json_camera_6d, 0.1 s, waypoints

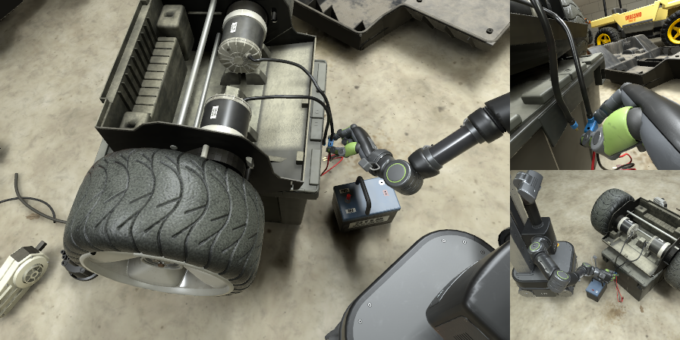R 197 -69 1021, -73 11 67, 18 -92 34, 8, tips 17 33 113, 19 64 112, 7 51 61, -12 48 55, -26 45 51. Camera 1119, -10 -47 -88
{"arm": {"position": [0.197, -0.069, 1.021], "rotation": [-0.659, -0.372, -0.654, 0.181, -0.922, 0.342], "gripper": 0.008, "thumb": [0.017, 0.033, 0.113], "index": [0.019, 0.064, 0.112], "middle": [0.007, 0.051, 0.061], "ring": [-0.012, 0.048, 0.055], "little": [-0.026, 0.045, 0.051]}}

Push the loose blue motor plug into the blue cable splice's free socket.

{"arm": {"position": [0.198, -0.081, 1.007], "rotation": [-0.662, -0.371, -0.652, 0.180, -0.922, 0.342], "gripper": 0.000, "thumb": [0.020, 0.056, 0.104], "index": [0.021, 0.049, 0.108], "middle": [0.007, 0.051, 0.061], "ring": [-0.012, 0.047, 0.055], "little": [-0.026, 0.045, 0.051]}}
